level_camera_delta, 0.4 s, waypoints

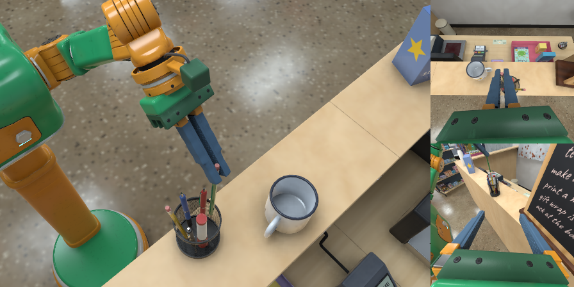R -415 547 108, 90 42 15, 8 18 -98, 80. L 12 505 250, 44 75 -49, -69 -6 -72, 6. Camera 753, 2 86 50, 100 -2 0

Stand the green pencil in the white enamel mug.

R500500501500500500500 L518462520492494488494
